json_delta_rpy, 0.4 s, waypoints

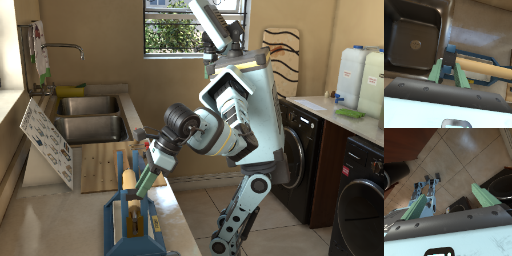R 249 -376 293, 0 0 -100, 0 -100 0, 110. L 159 868 211, 45 23 -87, 46 -89 0, 30. Base. Camera -174 1678 666, 23 -92 -31, -97 -25 3

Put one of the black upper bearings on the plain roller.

{"right": {"position": {"x": -0.2, "y": 0.3, "z": 0.2}, "rotation": {"roll": 0.0, "pitch": 0.1, "yaw": 0.0}}, "left": {"position": {"x": 0.0, "y": 0.4, "z": -41.9}, "rotation": {"roll": 0.0, "pitch": -0.1, "yaw": 0.0}, "grip": 0.00}, "base": {"forward": -0.1, "left": 0.2, "turn_left": 0.0}}
